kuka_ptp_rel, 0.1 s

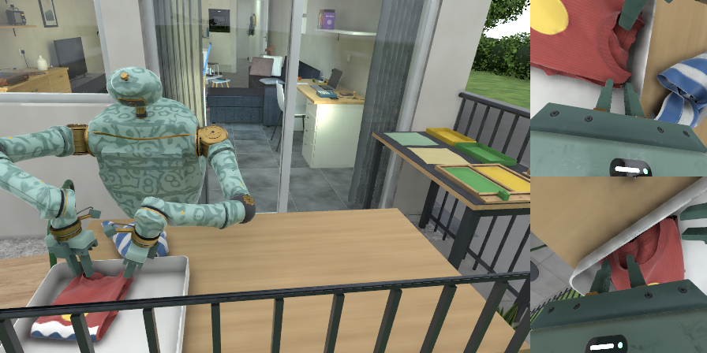R joints 119 24 -110 94 -101 81 -123, 559 -75 831, 3 12 -99, 24 96 12, 28. L joints 79 25 -57 93 118 -110 7, 553 46 831, -7 -43 -90, -100 -1 8, 20. Torso joints 175. Base. Camera 1263 360 1461, -90 6 -43, 5 100 4

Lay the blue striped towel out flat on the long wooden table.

R: PTP_REL {A1 0.44, A2 -0.01, A3 0.17, A4 -0.12, A5 0.31, A6 0.49, A7 -0.37}
L: PTP_REL {A1 0.53, A2 0.21, A3 -0.10, A4 0.13, A5 0.38, A6 -0.23, A7 0.49}
